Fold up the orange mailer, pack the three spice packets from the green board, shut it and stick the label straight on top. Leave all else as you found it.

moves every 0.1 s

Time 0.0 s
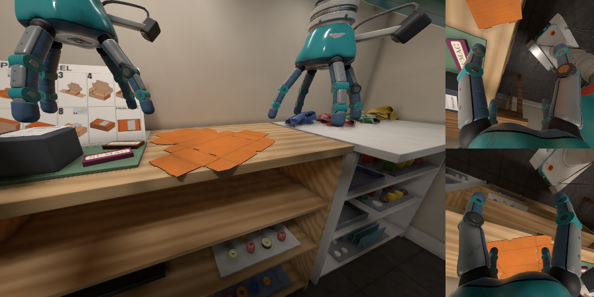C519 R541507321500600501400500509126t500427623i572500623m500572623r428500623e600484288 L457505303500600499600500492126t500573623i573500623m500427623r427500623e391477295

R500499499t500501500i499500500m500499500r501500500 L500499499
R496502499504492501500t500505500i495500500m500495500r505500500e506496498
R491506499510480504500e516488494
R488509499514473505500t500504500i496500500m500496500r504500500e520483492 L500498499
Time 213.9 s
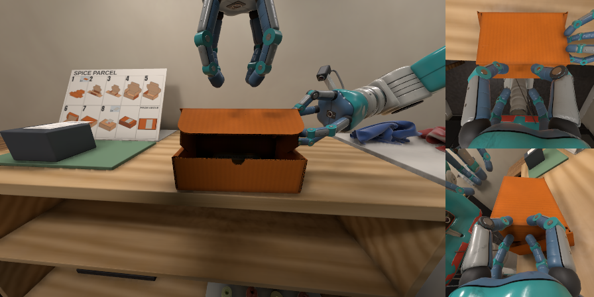C519 R533513321405529486525594523036t500475623i525500623m500525623r475500623e615456277 L505496308501599511574492567053t500533623i533500623m500467624r467500623e441414280

Rt500482500i515500500m500516500r484500500 L498521504501500501500
Rt500482499 L499524506
Rt500487499m500508500r492500500 L500518506
Rt500497500 L500512505
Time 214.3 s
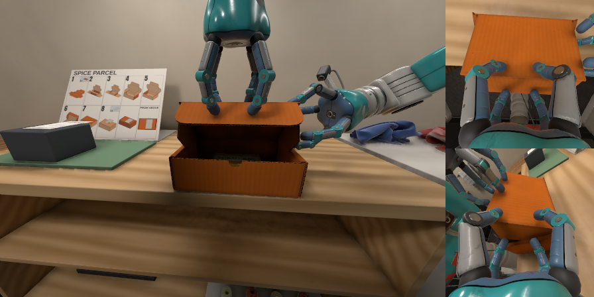C519 R533513321405529486525594523068t500455623i539500623m500537623r461500623e615456277 L504505311500599512574492567059t500537623i537500623m500464624r463500623e443417283

Rt500503500m500505500 L500509503
R508496499t500505501m500505501 L500505502
R517492499 L500501501i499500500
R515490507503499497500t500502500m500502501 Li498500500
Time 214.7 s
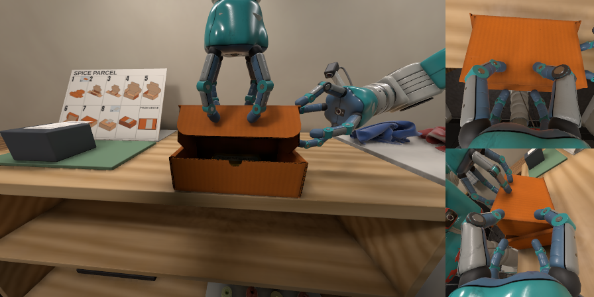C519 R538512321406530486526594524068t500460623i539500623m500541623r461500623e616455276 L504507312500599512574492567060t500537623i538500623m500464624r462500623e444419284

R504491519506498492500m500499500 Lr502500500
R493494532510496487500e468484517
R488496542513495483500e455483522
R483500545515494480500e445488525 Lr502500500
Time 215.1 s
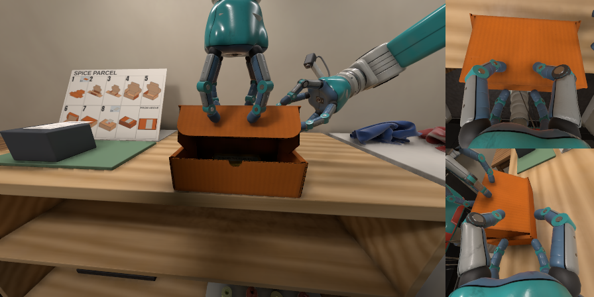C519 R535511336415551487542581541066t500460623i539500623m500540623r461500623e604449282 L504507312500599512574492567060t500537623i537500623m500464624r462500623e444419284

R478506544514493479500e439497524 Li497500499r503500499
R472513539513492480500e439509522
R468520531512492482500e440517518
R467526520510493485500e447521513 Lr503500500
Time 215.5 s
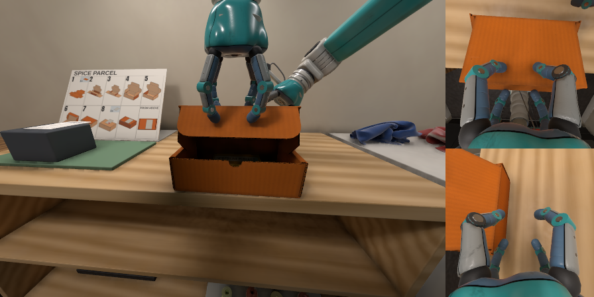C519 R523519352435575489556557560066t500460623i539500623m500540623r461500623e578452291 L504507312500599512574492567060t500537623i537500623m500464624r463500623e444419284

R467529509507495489500e459521508
R474526501504497493500e471516504
R480521497e481512502
R488512494501500499500e495502499
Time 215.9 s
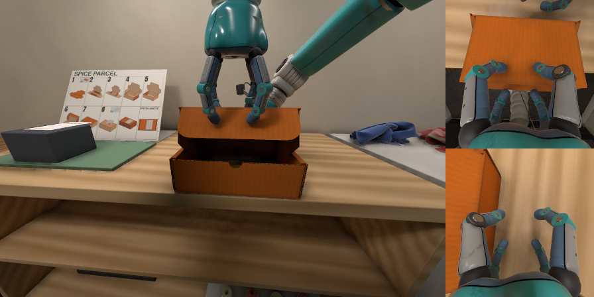C519 R513530353442581491558549565066t500460623i539500623m500540623r461500623e564460293 L504508312500599512574492567060t500537623i536500623m500464624r464500623e444419284

R496503491501500499500e502491498
R499499492 Li499500501
R500496497
Li500500501
